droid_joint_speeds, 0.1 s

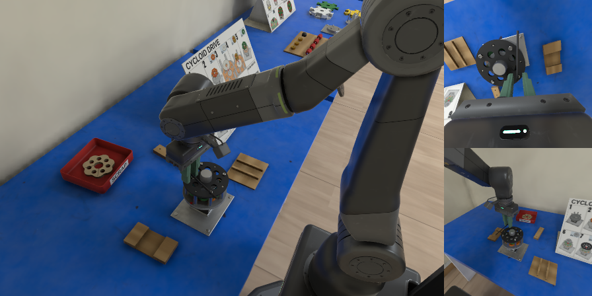R joints -10 23 99 0 58 -160, 469 3 155, 1 0 -100, 18 98 0, 18. Torso joints 414. Base. Camera 220 444 736, 27 -67 -69, -89 -45 9

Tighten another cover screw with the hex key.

[-0.16, -0.30, 0.40, -0.08, -0.23, 0.21, 0.83, 0.000, 0.000, 0.000, 0.00]
